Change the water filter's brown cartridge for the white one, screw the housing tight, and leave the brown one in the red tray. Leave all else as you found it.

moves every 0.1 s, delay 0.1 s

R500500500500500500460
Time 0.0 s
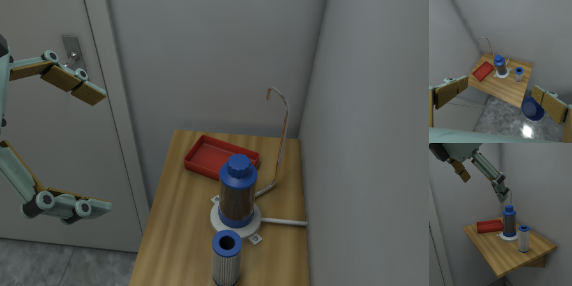C543 R461593345555577532519526405176e351435282

R501500501502504502460
R502501501506509505460
R504502502510515509500
R506502503513521511460
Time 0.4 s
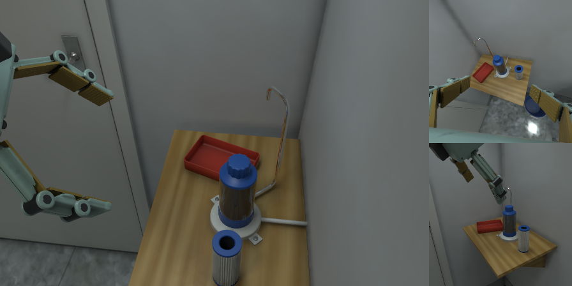C543 R462594346554578531503535406154e352436282

R507501505514524512460
R506501504513523512460
R506500503512522511460
R506501503511521511460
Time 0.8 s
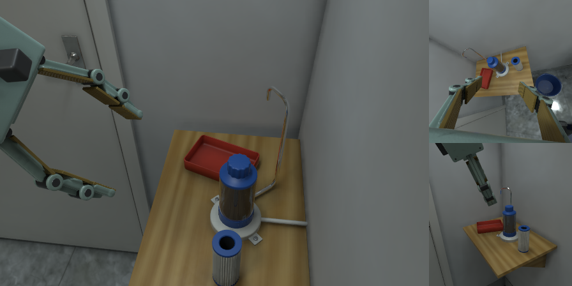C543 R465594347550581529468549419103e354437283

R506501504510521510472
R506502504510521509500
R507501504510523510500
R509502504511525512500
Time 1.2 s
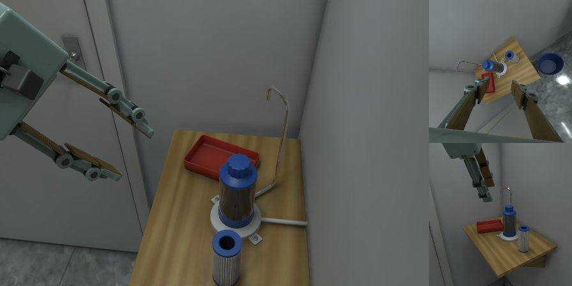C543 R467595349546585527437552443068e357438285

R510502506511527513500
R511503506511529513500
R512503506510530513500
R513503506510531513500
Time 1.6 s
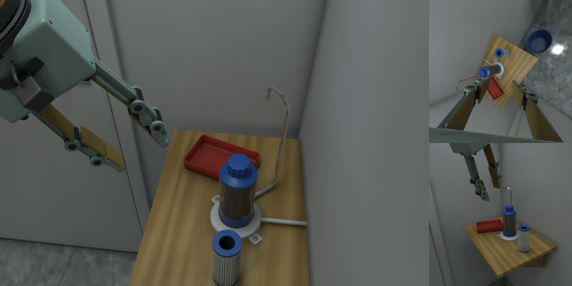C543 R472596351538590522409541491068e364441289

R512503507509532513500
R512503507509532512500
R513503507508532511500
R513504507507533511500
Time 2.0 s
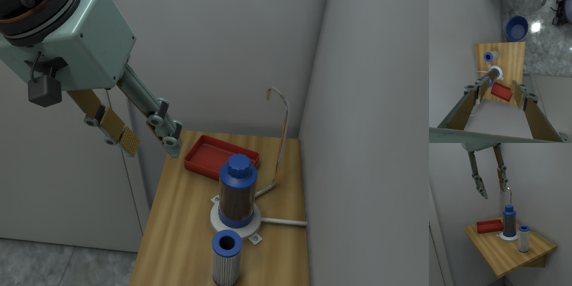C543 R477597354531593518409523535068e370445292

R512504507506533510500
R513503507506533510500
R513503506506533509500
R513504506505534509500
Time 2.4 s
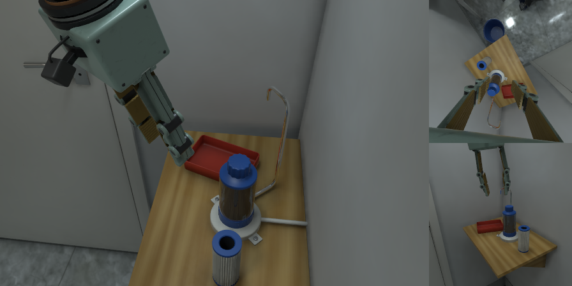C543 R484599357522597512441503581068e380451298

R512504507504534508500
R514504507504534507500
R513505507504534507500
R513505507503534507500
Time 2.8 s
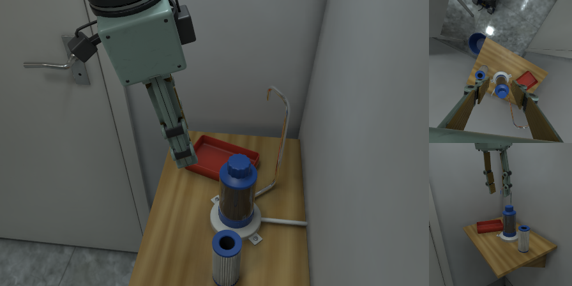C543 R489600360515599508490493599068e388458302

R514506507502534506500
R514506507502535505500
R514506508502535504500
R514507508502534504500
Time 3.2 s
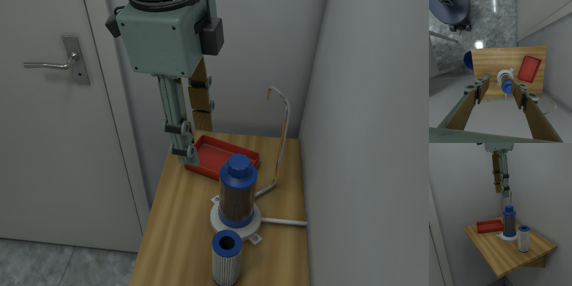C543 R494602363509599505537492593068e394463306

R514507508502534503500
R514507507502535503500
R514508507502535502500
R515509507501535502500
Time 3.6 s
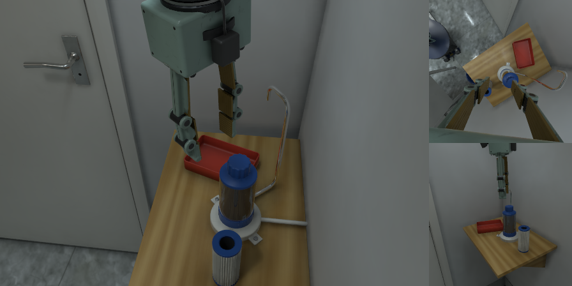C543 R501605366506600503579494561068e402471310

R514509508501535502500
R513509507501534502500
R513509506501535502500
R512509506500535502500
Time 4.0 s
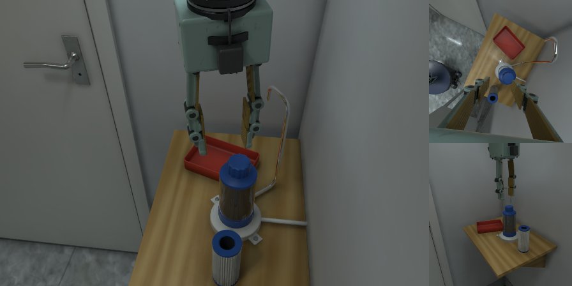C543 R507609370502600502600498504068e410481315

R510509506500534501500
R509508506500535500500
R507505504500535500500
R506505503500534501500
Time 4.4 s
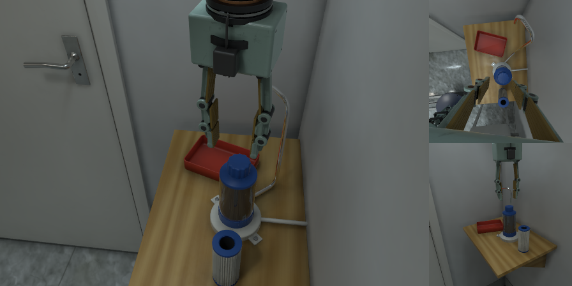C543 R511613372501600500591499458068e414486317

R505503502500529500500
R503503501500522500500
R501502501500513500500
hold
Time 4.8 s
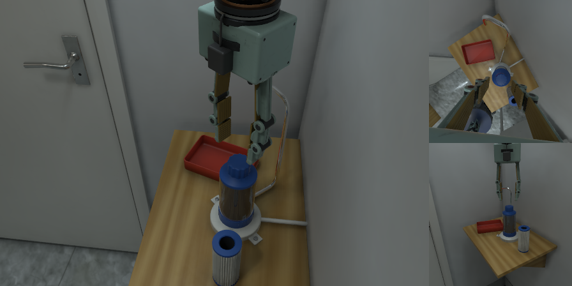C543 R513614373500600500566500425068e417489318

hold
R501507501
R502516502
R502526502
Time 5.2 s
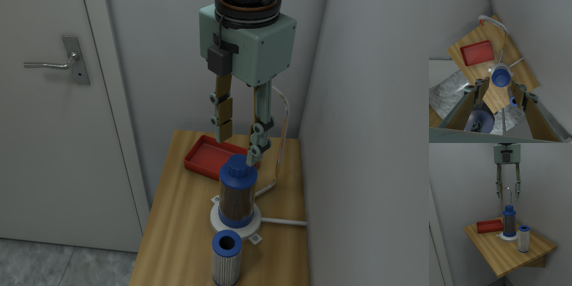C543 R513616373500600500566500425068e417490318

R501528501
R501524501501500499500
R500517501
R500507499
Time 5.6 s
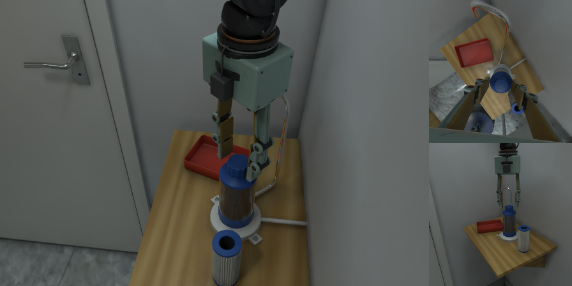C543 R514628374500600500566500425068e420495320

R500502500
hold
R500499500500500500463
hold
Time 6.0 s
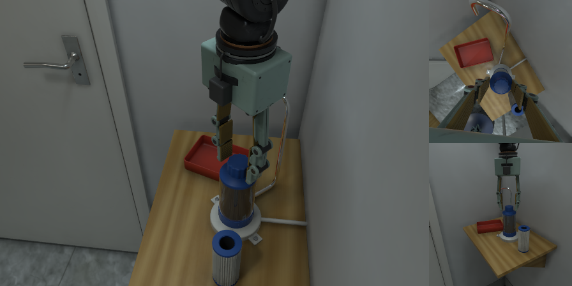C543 R514628374500600500566500425068e420495320

hold
hold
hold
hold
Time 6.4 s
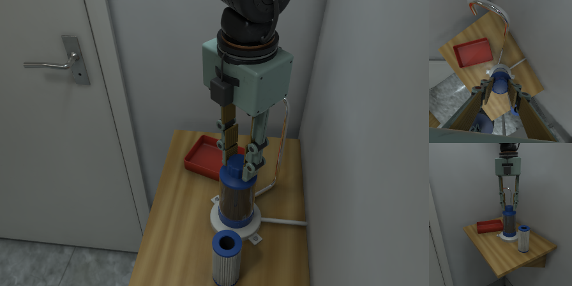C543 R514628373500600500566500425043e420495320

hold
hold
R499500502500482500500
R499500502500465500500
R499500501500459500500
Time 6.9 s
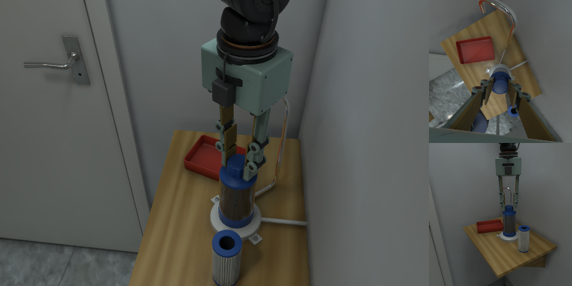C543 R514628373500600500583500444042e420495320

R499500501500458500500
R499500501500458500500
R500500501500459500500
R500500501500460500500
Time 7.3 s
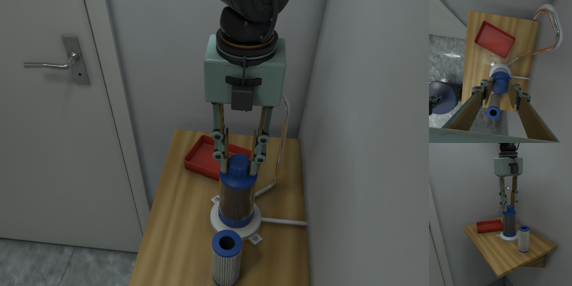C543 R514628373500600500600500503042e420495320

R500500501500459500500
R501500501500459500500
R501500501500459500500
R501500502500459500500
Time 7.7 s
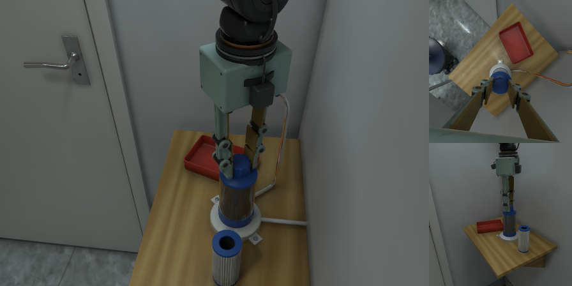C543 R513628373500600500580500560042e420494320

R502500502500459500500
R502500502500459499500
R502499502500459499500
R503499502500459499500
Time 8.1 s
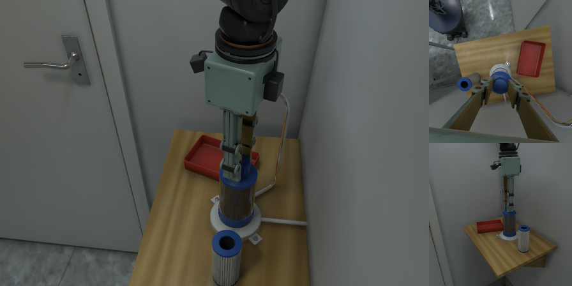C543 R513628373500600500529500596042e420494320

R503499503500459499500
R503499503500459499500
R503499503500459499500
R503499504500459499500
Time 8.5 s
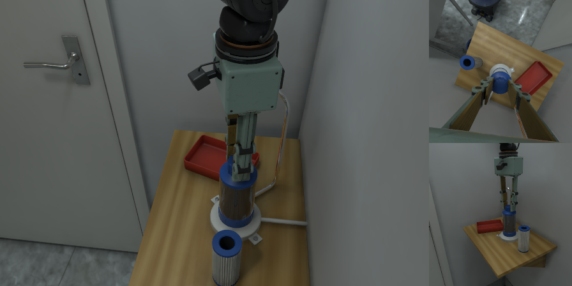C543 R513628372499600500476500597042e420494320

R503499504501459499500
R503499504501459499500
R502499504501459499500
R502499505501459499500
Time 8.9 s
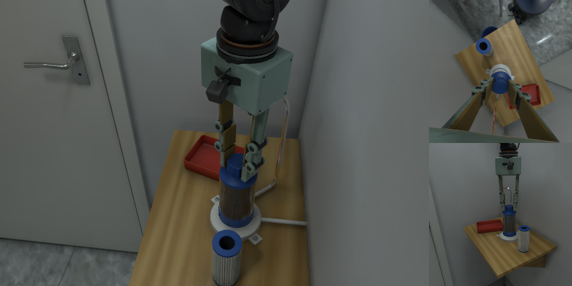C543 R513628372499600499419500559042e420495320

R502499505501459499500
R502499505501459499500
R501499505502459499500
R501499505502459500500
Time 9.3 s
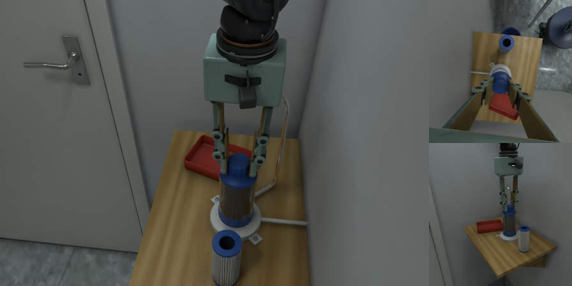C543 R514628372500600499400500501042e420494320

R501499505501459500500
R500499505501459500500
R500499505501459500500
R500499505501460500500
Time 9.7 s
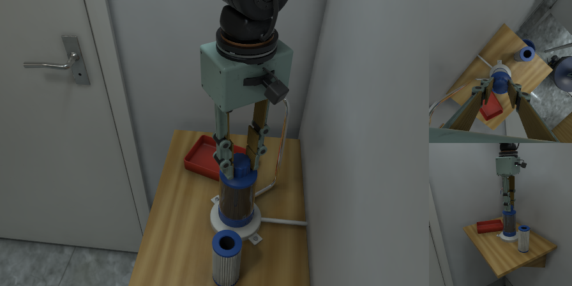C543 R514627372501600499418500442042e420494320

R499498505501459501500
R499498505501459501500
R499498505501460501500
R499497504501459501500
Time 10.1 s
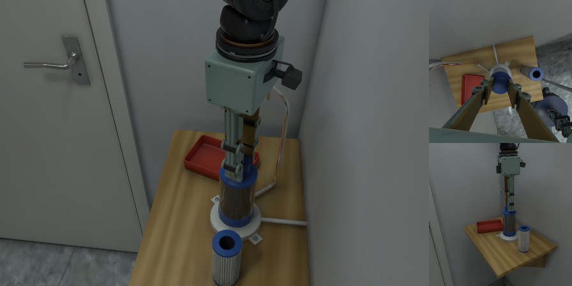C543 R514627372501600500467500406042e420494320

R498497504501459501500
R498497504500459500500
R498496504500465500500
R498496503500480501500
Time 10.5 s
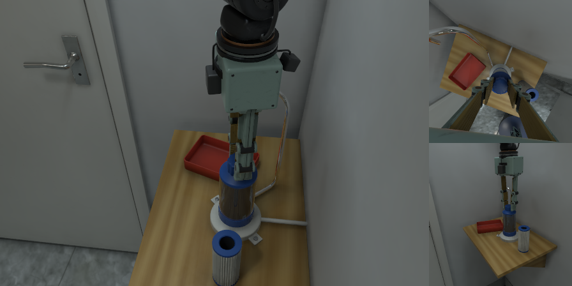C543 R514627373501600500525500403042e420494320

hold
hold
R498498503501499500512
hold
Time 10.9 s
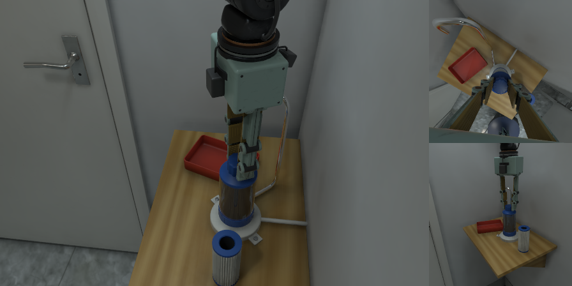C543 R514627373500600500530500405042e420494320

R498499503
R498499502500503500500
R500500500500517500500
R501501500500532501500
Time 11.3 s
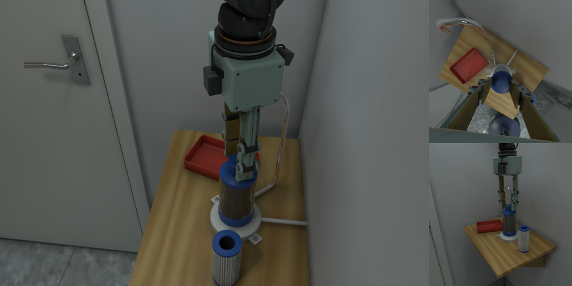C543 R513627374501600500520500402055e419494320

R501501500500539501500
R500500500500539500500
R499499499500539500500
R499500500500539500500
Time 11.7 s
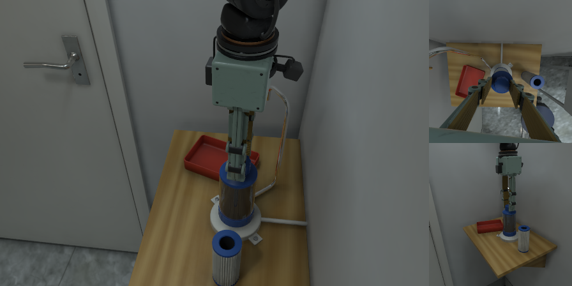C543 R514627373500600500461500408055e420494320

R500501500500539500500
R500500500500539500500
R500500500500539500500
R500500500500539500500
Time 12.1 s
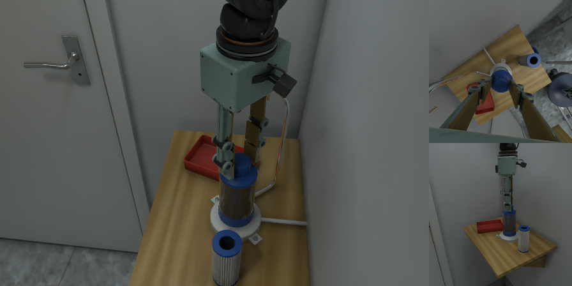C543 R514627373500600500416500446055e420494320

R500500500500539500500
R500500500500539500500
R500500500500539500500
R500500500500539500500
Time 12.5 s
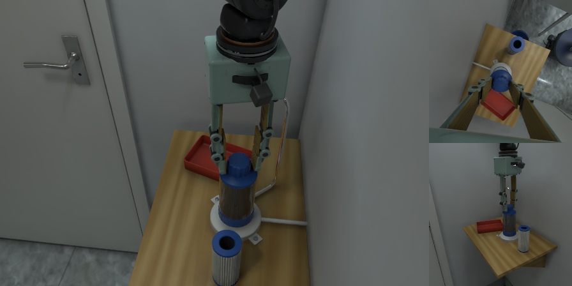C543 R514627373500600500400500496055e420494320

R500500500500539500500
R500500500500539500500
R500500500500539500500
R500500500500539500500
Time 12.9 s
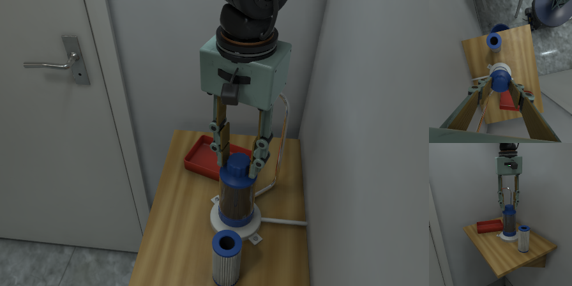C543 R514627373500600500420500560055e420494320

R500500500500539500500
R500500499500538500500
R500500499501538500500
R500499500501539500500
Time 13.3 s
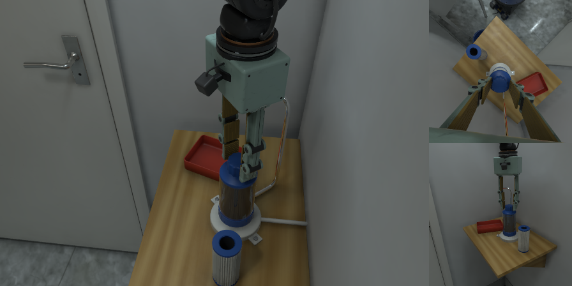C543 R514627373500600500460500592055e420494320

R501499500500539500500
R501500500500539500500
R500501500500539500500
R500500500500539500500
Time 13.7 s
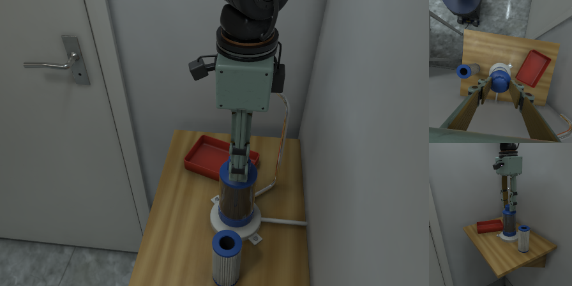C543 R514627373500600500527500596055e420494320

R500500500500539500500
R500500500500539500500
R500500500500539500500
R500500500500533500500
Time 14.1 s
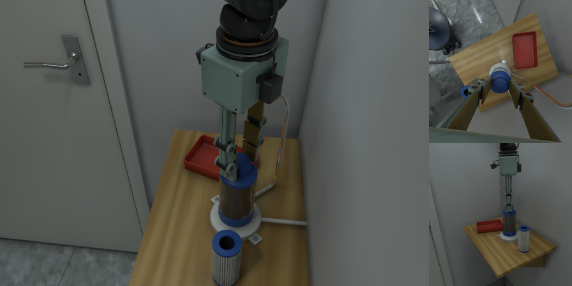C543 R514627373500600500577500564055e420494320

R500500500500517500500
hold
hold
R500500500500500500479
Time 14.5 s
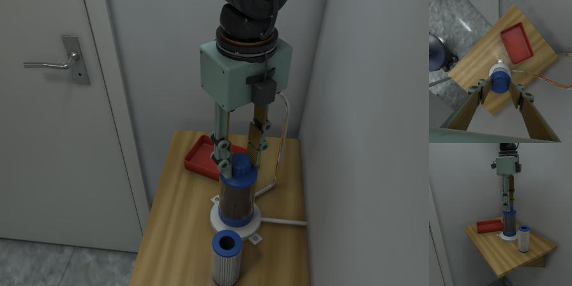C543 R514627373500600500586500551055e420494320

hold
hold
hold
hold
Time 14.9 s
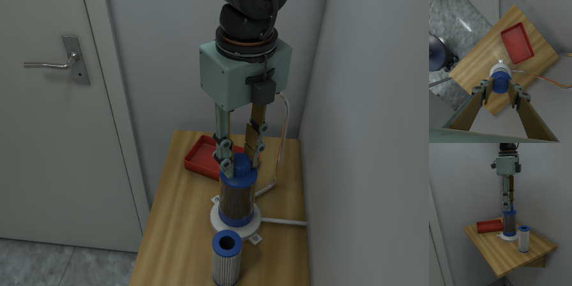C543 R513627373500600500586500551042e420494320

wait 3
R501500501501483500500
R501500500501466500500
R501499500500460500500
R501499500500460499500
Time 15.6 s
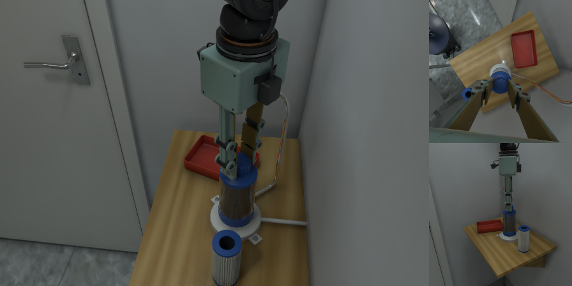C543 R513627373500600500559500581042e420494320

R501499501500460499500
R501499501500461499500
R501499500500461499500
R501499500500460499500
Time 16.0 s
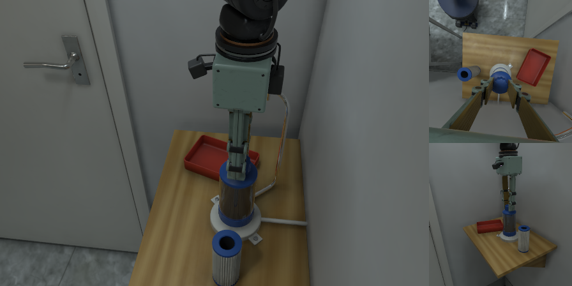C543 R513627373500600500503500600042e420494320

R502499500500460500500
R502499501500460500500
R502499501500460499500
R501499501501460499500
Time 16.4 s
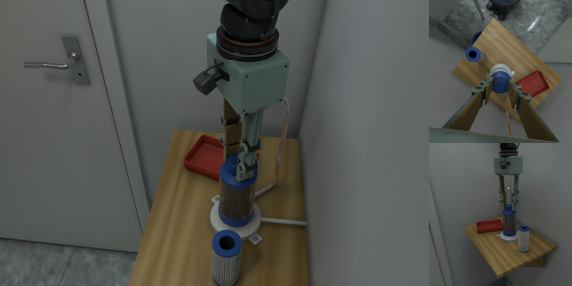C543 R513627372500600500446500584042e420494320

R502499501501460499500
R502499501501460499500
R502499501501460500500
R502499501500460500500
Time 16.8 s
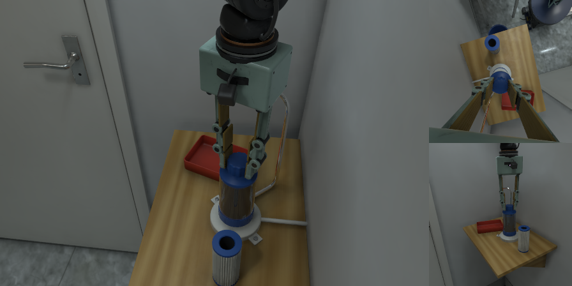C543 R513627372500600500408500538042e420494320

R502499501500461500500
R502499501501460500500
R502499501501460500500
R502499501501460500500
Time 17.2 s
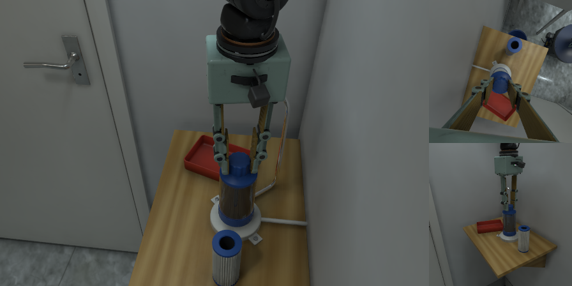C543 R514627372500600500402500479042e420494320

R501499501500460500500
R501499501500460500500
R501499502500459500500
R501498501500459500500
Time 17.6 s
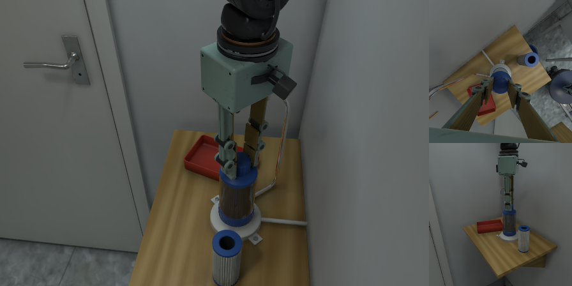C543 R514627372500600500432500427042e420494320

R501498501500459500500
R501497501500459500500
R501497502500458500500
R501497502500459500500
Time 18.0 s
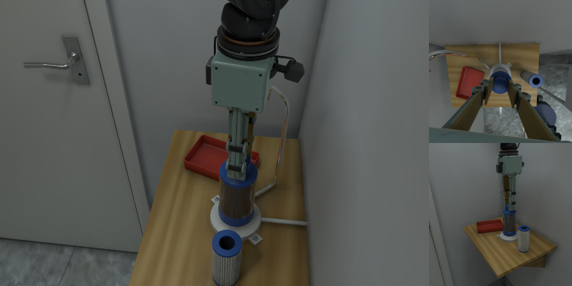C543 R514627373500600500487500401042e420494320

R501496501500459500500
R501496501500470500500
R501496501500486500500
hold
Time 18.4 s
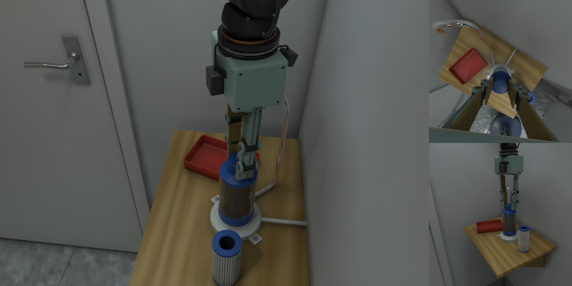C543 R514626373500600500530500404042e420494320

hold
R501497501500500499512
R501498501
R501499501
